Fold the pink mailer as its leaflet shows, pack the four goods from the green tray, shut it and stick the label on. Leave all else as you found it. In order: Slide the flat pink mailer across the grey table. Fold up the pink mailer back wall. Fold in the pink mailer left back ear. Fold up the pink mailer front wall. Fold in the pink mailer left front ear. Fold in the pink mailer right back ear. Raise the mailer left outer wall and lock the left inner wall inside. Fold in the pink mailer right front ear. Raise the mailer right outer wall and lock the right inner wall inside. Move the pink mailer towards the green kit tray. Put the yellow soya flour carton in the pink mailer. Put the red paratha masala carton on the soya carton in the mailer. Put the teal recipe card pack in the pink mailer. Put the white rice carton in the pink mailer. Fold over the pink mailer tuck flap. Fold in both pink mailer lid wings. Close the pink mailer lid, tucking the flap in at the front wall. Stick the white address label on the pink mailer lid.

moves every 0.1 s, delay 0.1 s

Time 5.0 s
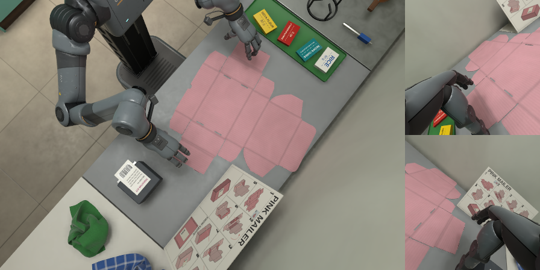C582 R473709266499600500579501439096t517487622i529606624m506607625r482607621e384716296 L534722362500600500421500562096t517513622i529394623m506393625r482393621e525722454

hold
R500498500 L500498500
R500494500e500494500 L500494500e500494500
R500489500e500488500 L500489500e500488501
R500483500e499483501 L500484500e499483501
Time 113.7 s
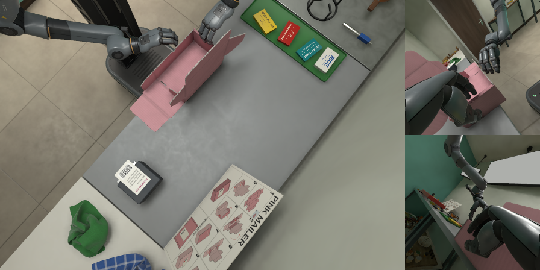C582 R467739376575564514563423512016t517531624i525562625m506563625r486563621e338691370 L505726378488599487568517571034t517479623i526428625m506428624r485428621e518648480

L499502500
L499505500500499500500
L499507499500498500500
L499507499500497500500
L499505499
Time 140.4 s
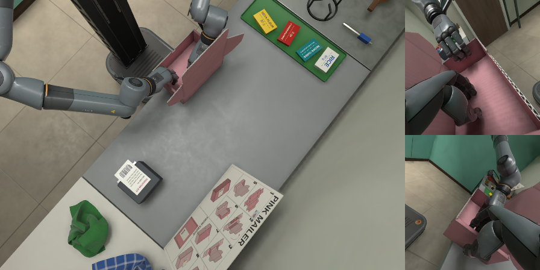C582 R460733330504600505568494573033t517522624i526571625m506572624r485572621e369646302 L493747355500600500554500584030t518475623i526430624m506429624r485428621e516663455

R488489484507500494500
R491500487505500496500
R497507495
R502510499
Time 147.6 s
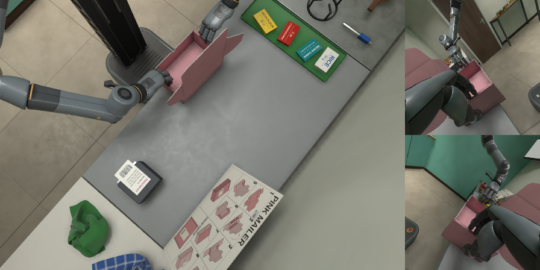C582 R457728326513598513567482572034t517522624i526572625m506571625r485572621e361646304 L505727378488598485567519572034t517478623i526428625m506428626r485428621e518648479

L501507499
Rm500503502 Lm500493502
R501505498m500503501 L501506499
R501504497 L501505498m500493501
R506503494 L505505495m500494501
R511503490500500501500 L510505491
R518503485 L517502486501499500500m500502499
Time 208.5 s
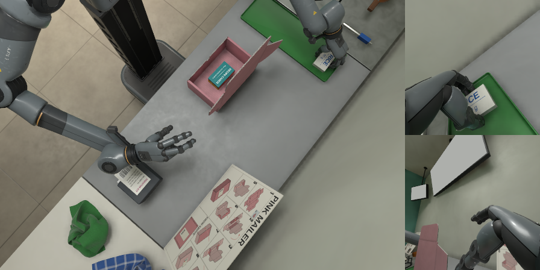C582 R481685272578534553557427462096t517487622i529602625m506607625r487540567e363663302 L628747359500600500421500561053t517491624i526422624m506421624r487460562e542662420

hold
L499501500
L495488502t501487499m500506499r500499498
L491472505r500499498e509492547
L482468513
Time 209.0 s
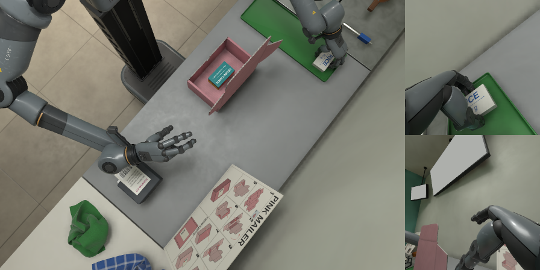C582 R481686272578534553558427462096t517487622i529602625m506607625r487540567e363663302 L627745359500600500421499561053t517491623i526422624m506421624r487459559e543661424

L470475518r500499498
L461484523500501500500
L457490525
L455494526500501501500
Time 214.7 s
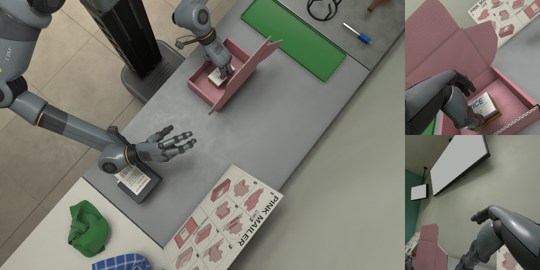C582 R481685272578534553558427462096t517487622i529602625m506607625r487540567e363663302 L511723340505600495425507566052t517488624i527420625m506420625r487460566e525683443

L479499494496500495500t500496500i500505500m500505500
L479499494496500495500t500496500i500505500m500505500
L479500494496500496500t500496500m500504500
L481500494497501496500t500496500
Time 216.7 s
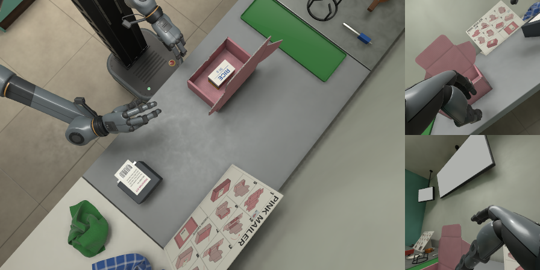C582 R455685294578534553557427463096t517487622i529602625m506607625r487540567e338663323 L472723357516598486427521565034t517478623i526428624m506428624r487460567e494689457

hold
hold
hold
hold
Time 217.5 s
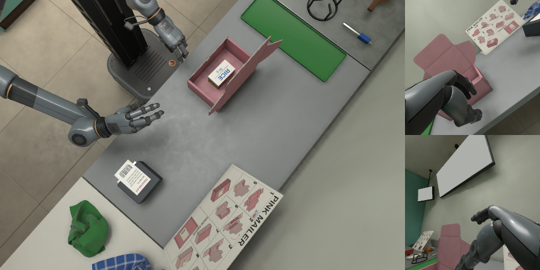C582 R459686294578534553558427463096t517487622i529602625m506607625r487540567e340664322 L475723355516598486427521565034t517478623i526428624m506428624r487460567e495688456

R538502505499501500500t500504501i500496500m500496500r500500499 L533505475t499500500i500500501m500499500r500501500e511491488
R537501506t500504501i500497500m500496500 L528508479t500497500i500501500m500502500r500501500e507493489
R536501507499501499500t500503500i500497499m500497499r500500501 L520512484t500500501i500501500r500500501e504496492
R536502507m500496500 L511518491t500498500i500503499m500501500
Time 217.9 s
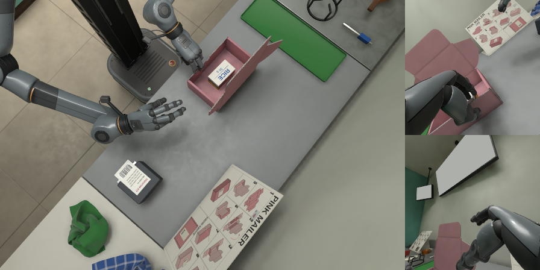C582 R474687295578534553557427463091t517493624i528599626m506603625r487540566e351670319 L488725344515598486427520566029t517475623i526429625m506429624r487460566e499685450

R537502506t500504500m500496500 L504525497t501493498i500505499m500503499r500499498
R537501506499501500500i500498499m500495500 L500529500t500498500i500504500m500504500r500499500
R537501506i500499500m500499500 L500527501t500497499i500501500m500501500
R535502508t500508501i500495501m500496500r500500498 L499516501t499503501m500500501r500500501
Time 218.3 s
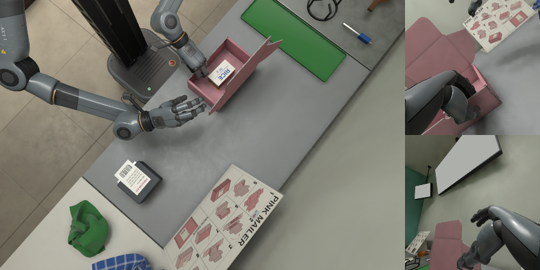C582 R492688298579534552556426463083t517498624i528597624m506598625r487540567e364676317 L492736341515598486427520566021t517470623i525434624m506432624r487459565e497686449

R534504510t499502500i500498500r500499500 L499509502t500498501i500504501m500504501
R533508514t500505501i500496501r500500499 Li500503501
R532510517t500498499i500500499r500500501 Lt500496500i500504500m500505500
R531510519t500502500i500499500m500498500 Lt500495500i499507500m500506500
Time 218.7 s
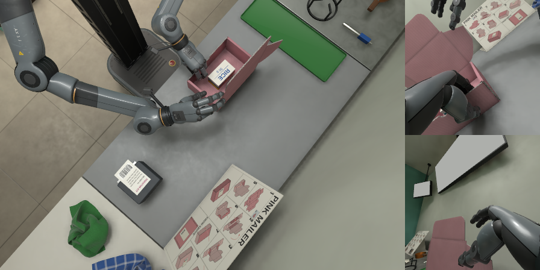C582 R506690303579534551556426463075t517502624i528593625m506594625r487540566e378679318 L492738341516598486428522566018t517470624i525436625m506436625r487459564e497687449

R529509518499500500500t500508500i500496500m500495500r500500498 Lt500495500m500506500r500501503
R518506511t500499500i500501500m500499500r500500501 Lt500496500i499506500m500506500
R506502503m500501500r500500501 Lt500495500i499507500m500506500
Rt500494499 L499509501t500495500i499507500m500506500
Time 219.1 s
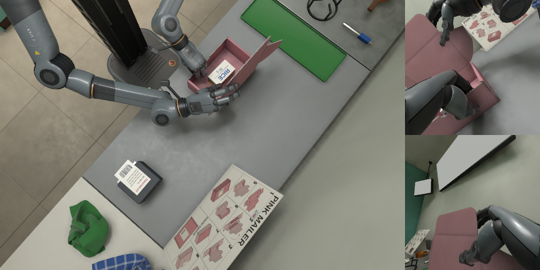C582 R518693310579534551556425464068t517506624i528590625m506591625r487540565e387682321 L493738341516598486428522566006t517465624i524442625m506442625r487459564e497687449

Ri500501500 Lt500499499i500503499m500501499
Lt501493497i500504498m500503498r500500501
Lt501486494i499507496m500505496r500500498
R501501498 Lt502481493i499508495m500507496r500499498
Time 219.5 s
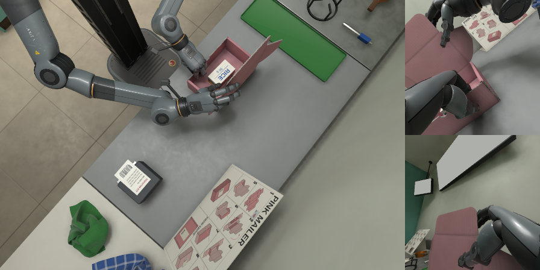C582 R518693310579534551556425464076t517501624i528593625m506593625r487540567e387682321 L493738341516598486428522566001t517464624i524447626m506446624r487459564e497687449

R501502497 Lr500499498
R501501497 Lt502481493i499507496m500506497r500499498
Lr500499498
Lt502482494r500500498
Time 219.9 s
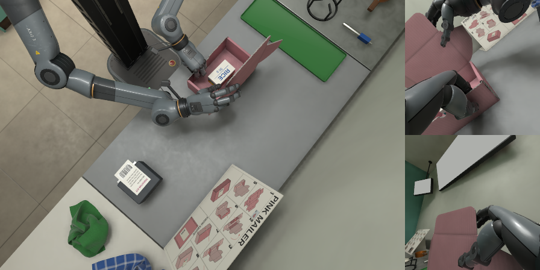C582 R518693309579534551556425464076t517500623i528593625m506593625r487540567e387682321 L492738341516598486428521566000t517462623i524448624m506448623r486456560e497687449

hold
R500501500498499499500t500502500
R500501501492497495500t500506501i500498500m500498500r500500499
R500501503488495491500t500504500i500496500m500496500
R500500504486493490500t500505500i500498500m500498500
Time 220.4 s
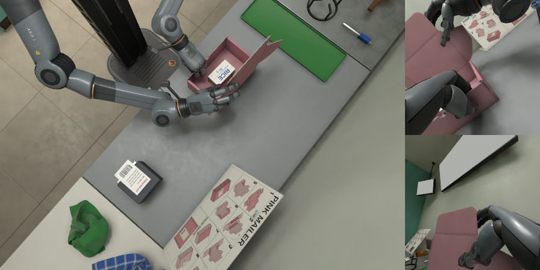C582 R517693309579535550554422469074t517502624i528593625m506593625r487540567e388682321 L492738341516598486428521566000t516462623i524448624m506448623r486456559e497687449

R499501504485493491500t500509500i500496500m500496499r500500497
R499500503485493491500t500516499i499492500m500492499
R498501504486493490500r500500497
R497501506486494490500t500495500i500499500m500499501r500500502
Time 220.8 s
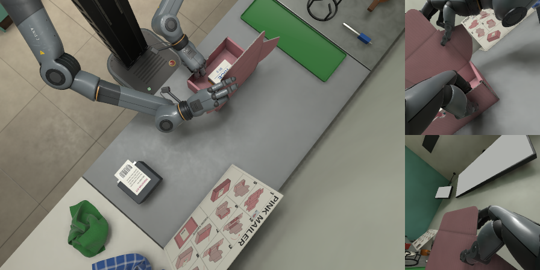C582 R517693311579535551545412489063t517509624i527589625m506589624r487540565e393680320 L492738341515598486428521566000t516462623i524448624m506448623r486456559e497687449

R496501508485495490500t499490500m500503501r500500503
R494501509484496490500t498488500i500503500
R493503510484496490500t497491500i500502500
R493504509484496490500t496493499
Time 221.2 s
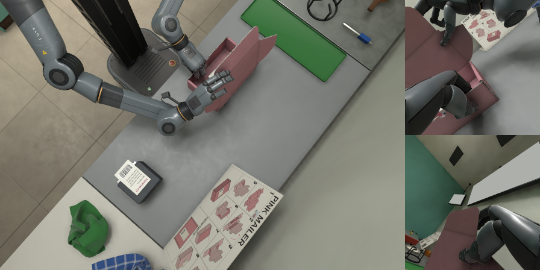C582 R514693315580534549530406516062t520508624i527586625m506586625r487540566e395679319 L492738341516598486428521566000t516462623i524447624m506448623r486456559e497687449

R494504508483496491500t495496499
R495505508483496491500t496501500i500499500m500499500
R496506507483496490500t496508500i500496500m500496499r500500499 Lt504482494m500508497r500501499
R497506506483497490500t497515500i499493500m500493499r500500497
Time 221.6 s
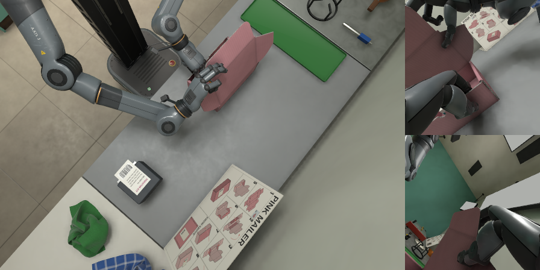C582 R511694319581534547516409539066t521505624i527587625m506587625r487540567e395678318 L492738341516598486428521566000t516462623i524447624m506448623r486456559e497687449

R498506505482497490500t497520499i499490500m500491499
R499505504482497490500t496519498i499490500m500492499r500500497
R500506503482497491500t495517497i499488499m500493499r500500497
R500507501482496491500t494510498
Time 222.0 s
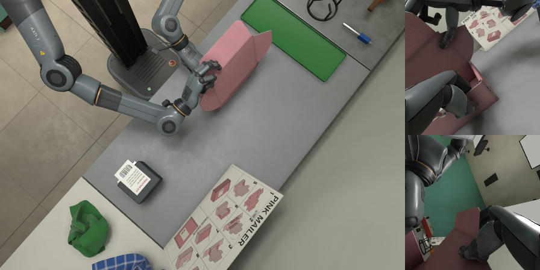C582 R509696321584534543502420560047t524518624i527585625m506578624r487540564e395677317 L492738341516598486428521566000t517461623i524447624m506447624r486456558e497687449

R501508500483496492500t494503499i499491499m500499500r500500497 L500507501500500501500
R501507499484497493500t495496501i500494500m500502501r500500497
R501507497484497493500t495496501m500502501
R503507495484496493500t495495501r500501497 Lt503484493i499509497m500509495r500501499
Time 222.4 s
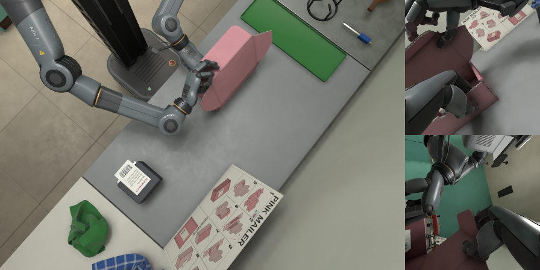C582 R508698322586534539490436577035t522526622i527580624m506575623r487540560e396675316 L492738341516598486428521566000t517461623i524447624m506447624r486456558e497687449

R504508493484496494500t496499500i500495500m500499500
R505507493483496494500t497502499i499493499m500497499
R504507492483496494500t498497500i500496500m500500499r500501500
R504506492483496493500t498498500i499492499m500496500r500501502
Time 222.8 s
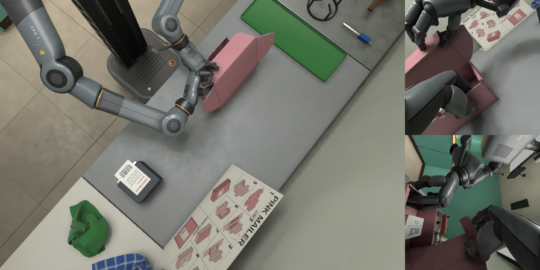C582 R509699321587534536480457588034t519526622i526579625m506575624r487541557e399672314 L492738341516598486428521566000t517461623i524447625m506448623r486456557e497687449

R505506492482496493500r500500503
R505506492482496494500r500499503
R507504491484496495500t499500500m500498500r500499503
R512502487489497496500t500501500i500495500m500498500
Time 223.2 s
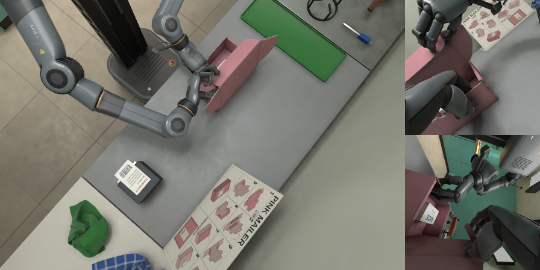C582 R511701318588534533471483594032t518525622i526575624m506571624r487542560e401668312 L492738341516598486428521566000t517461623i524447624m506448623r486456557e497687449

R514501486494499498500
R509501491
R501500495
R491497492
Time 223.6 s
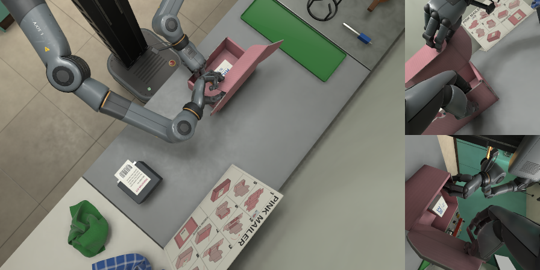C582 R515701314588534532468494595028t518526622i526572624m506569624r487541562e407665312 L492738341515598486428521566000t517462623i524447624m506448623r486457557e497687449

R484495489
R482494488
R481494488
R480494487t500502500i500496500m500498500
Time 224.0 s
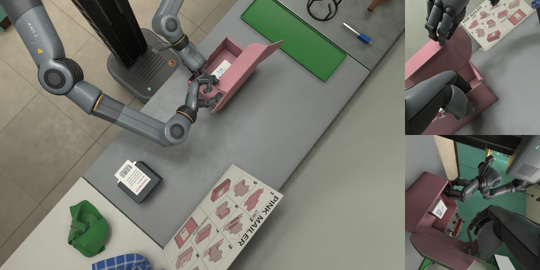C582 R510699311588534532468494595028t518526622i526572624m506569624r487541562e402664309 L492738341516598486428521566000t517461623i524447624m506448623r486457557e497687449

R478494487t500503500m500497500
R476494487t500504500i500497500m500497500
R480494489t500505499i500497499m500497499r500500499
R489497494t499498501i500499500m500500501r500499505
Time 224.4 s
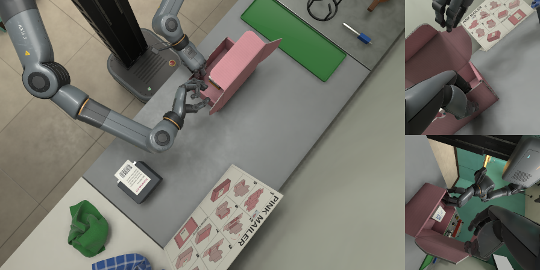C582 R499696305588535532468495595023t518528622i525568624m506567624r487541562e392662306 L492738341515598486428521566000t517462623i524447624m506448623r486457557e497687449

Rt500501500i500499500m500499500r500499504
Rt499497502i500500501m500501501r500499505
Rt500502500i500499500m500498500r500500501
Rt500508498i500496499m500496499r500501498
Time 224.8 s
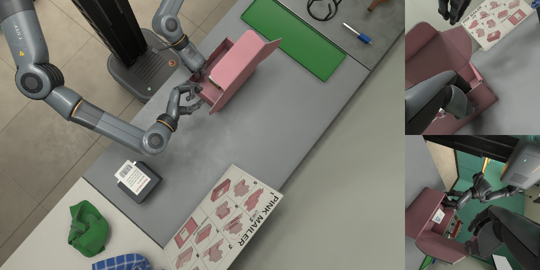C582 R496695304588534532468495595021t517529623i525567624m506566624r487540566e390662306 L492738341515598486428521566000t517462623i524447624m506448623r486457557e497687449

Rt500498500i500501500m500501500r500500501 L500500499500500500500
Ri500501501m500502501r500500501
Ri500502501m500503501
hold
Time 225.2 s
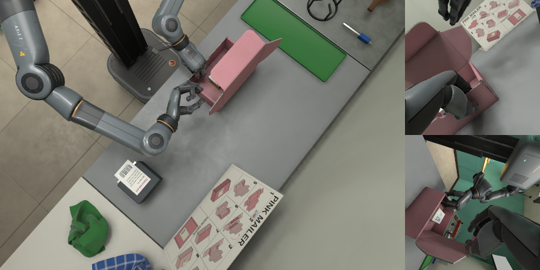C582 R496695304588534532468494595020t517530623i525566624m506566624r487540566e390662306 L493738341516598486428521566000t517462623i524447625m506448623r486457557e497687449

hold
R498499501 L498504502
R498499502 L498507503
R499499502 L498507503
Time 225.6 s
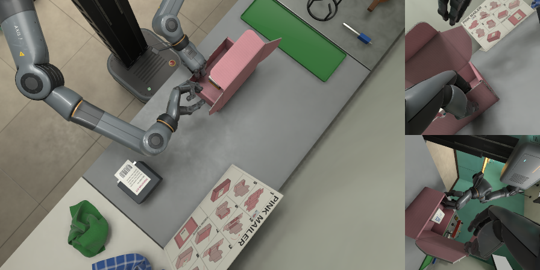C582 R496695304588535532468494595023t517527623i525567625m506567625r487540567e389662306 L493738341516598486428521566000t517461623i524447625m506448623r486457557e497687449

L498507503500499501500
Lt503484495i499508497m500510495
hold
hold
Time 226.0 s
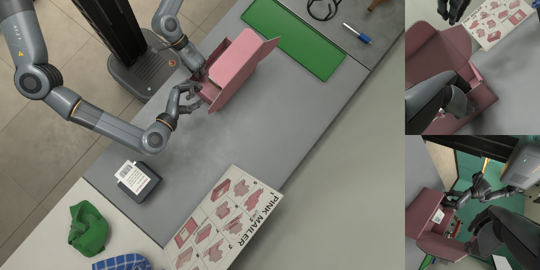C582 R495695304588535532468495595023t517527623i525567625m506567625r487540567e389662306 L492738341516598486428521566000t517461623i524447625m506447624r486457556e496687449

R500500500
hold
Re502510506
Re504516510
Re504516510
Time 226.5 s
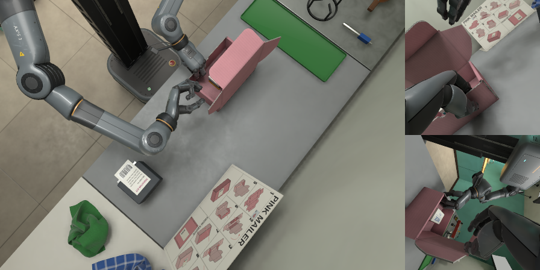C582 R495695305588534532468495595023t517527623i525567625m506567625r487540567e389664307 L492738341516598486428521566000t517461623i524447625m506447624r486457557e496687449

Re505514509
hold
R501500499e503505504
hold
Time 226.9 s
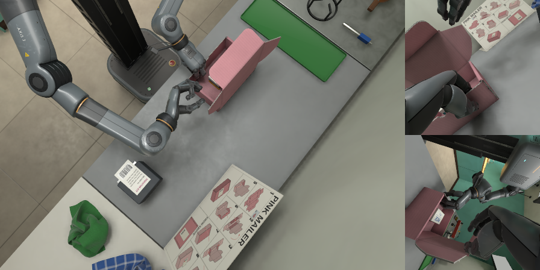C582 R495695305588535532468495595023t517527623i525567625m506567625r487540567e391669310 L492738341516598486428521566000t517461623i524447625m506447624r486457557e496687449

hold
hold
R498500498507503503500i500501500
R496500496513506506500t500499500m500501500
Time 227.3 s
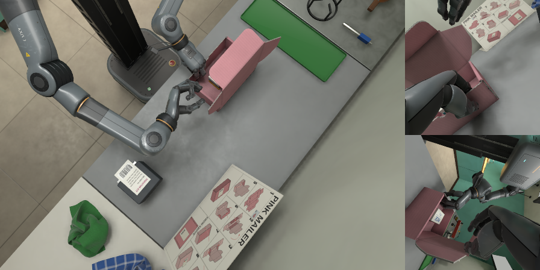C582 R495695304588535532468493595023t517527623i525567625m506567625r487540567e391670311 L492738341516598486428521566000t517461623i524447625m506447624r486457557e496687449

R494500496516506508500
R494500496516506508500i500501500
R494500495516507508500
R495500495516507508500t500499500i500501500m500501500
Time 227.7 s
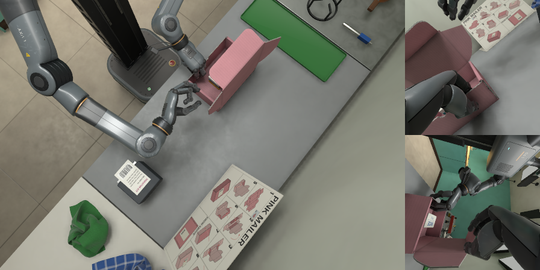C582 R492695303587537532480468593025t517526623i525568625m506568625r487540567e390672312 L492738341516598486428521566000t517461623i524447625m506447624r486457557e496687449

R495500496516507507500
R495500496516507507500i500501500m500501500 Lt502488496i499506498m500508496
R494500496516506508500t500499500 Lt501496499i500502500m500503499
R494500496516506508500t500499500i500501500m500501500 L500506501t500501500i500499500m500499500
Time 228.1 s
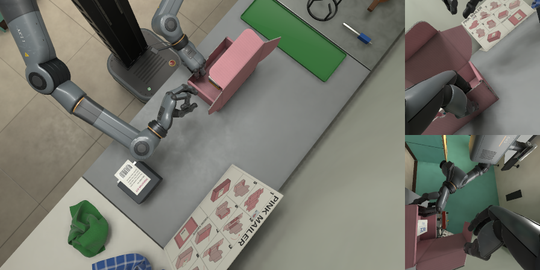C582 R490695301586539532494445583027t517525623i525569625m506569625r487540567e386675315 L492738341516598486428521566000t517461623i524446625m506447624r486457557e496687449

R495500496515507507500 Lt500501500i500499500m500499500
R495500495515507507500t500499500i500501500m500501500 L500506501500499501500t500499500i500501500m500501500
R494500495516506507500 Lt500499500i500500499m500500499
R494500496516506508500t500498500i500501500m500501500 L500505501t500502500i500498500m500498500
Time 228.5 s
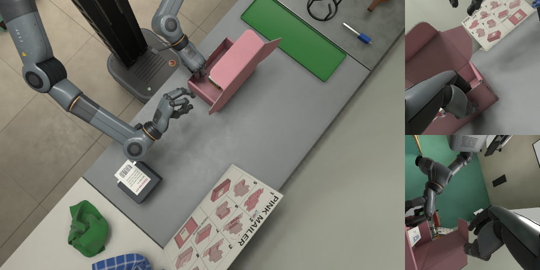C582 R487695299585541533509427568028t517525623i526570625m506570625r487540567e382678317 L492738341516598486427521566001t517463624i524445626m506446624r486457557e496687449

R495500496516507508500 L500505500500499500500t500509500i501490500m500491500r500502503
R494500495516507507500i500501500m500501500 L500505500500498500500t500504499i500495499m500496500r500502505
R494500495516507507500 Lt500507499i501493499m500493500r500501505
R494500495515506508500i500501500m500501500 L500502501t500502500i500498500m500498501r500502508
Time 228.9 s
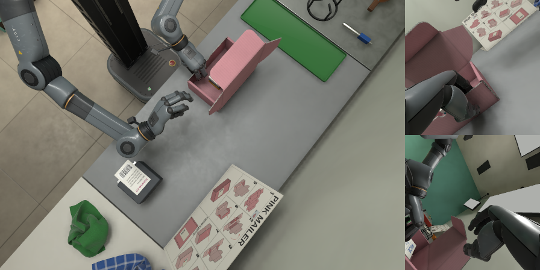C582 R484694298584542535523415546031t517523623i526571625m506571625r487540567e376680319 L492738341516598486427521564012t517468623i525439625m506440624r487458559e496687449

R495500495515506508500 L502487503t500507500i501493500m500493500r500500507
R495500495516507507500t500499501i500501500m500501500 L506470506t500503500i500496500m500496500r500501506e510493508
R494500496516507507500 L511465514499500500500t500506500i501493500m500493500r500501504e514490515
R494500497516507508500t500499500i500501500m500501500 L515471523r500501501e513490524
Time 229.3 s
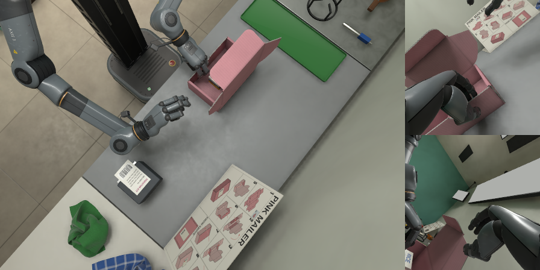C582 R482694296583543537535410525032t517523623i526571625m506571625r487540567e370682322 L493732342516598486426521564022t517473623i525434624m506434624r487459566e498686450

R494499497516507508500 L520481531499500499500e512488534
R494499497515507507500t500499500i500501500m500501500 L526488536498500499500i500499500e512484541
R494500496515506507500 L530492538497500499500e510481547
R494501496516506508500 L533494538495501500500e508476550
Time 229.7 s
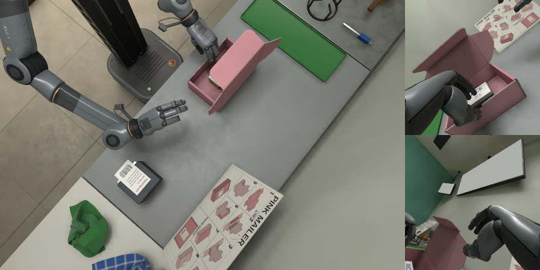C582 R479694294582543538547412499034t516522624i526572625m506572625r487540567e363683325 L502722354517597484427523564030t516477623i526429625m506430625r487460567e503680464

R495500496515507508500 L536496536493502501500e505471550
R497501496515507508500 L539496534492502501500e502468548
R501502496515507508500 L540496532491502502500e499468543
R505503496515507509500 L541496529490502503500e496469537
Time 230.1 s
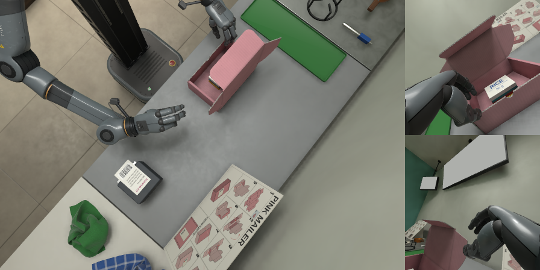C582 R477695292580543541556422471035t516521624i526573625m506573625r487540567e357682327 L520720371515595473428529563031t516477623i526429625m506430625r487460567e506668486

R508504495515507510500 L541494524488503505500
R510504495514507510500i500499500 L539493519487503506500
R510505496514507510500 L537492514487502508500
R510504496514507510500t500501500m500499500 L536490510487502509500
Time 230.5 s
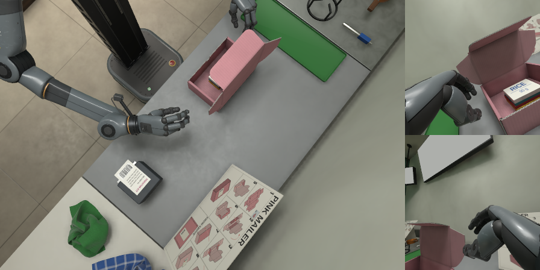C582 R481696290578545543562440449035t516521624i526572625m506573625r487540567e355680326 L537717380506590456428534560031t516477623i526429625m506430625r487460567e504657499

R510505495514507510500 L535488507486502510500
R510504496514506509500 L533488505486502511500
R509504496514506510500 L531488503487501512500
R510504496514507510500t500501500i500499500m500499500 L530488500489500512500
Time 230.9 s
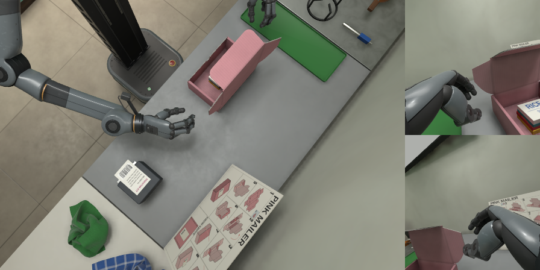C582 R485698289577546545563459434034t516522624i526572625m506572625r487540567e355675321 L550712382493581441425534556031t516477623i526429625m506430625r487460567e500659502

R510505496514507510500 L525488495492498513500
R510505495514507510500 L521488491495497515500
R510504495514506510500 L518488489498496516500
R509504496513506509500 L517488488499495517500
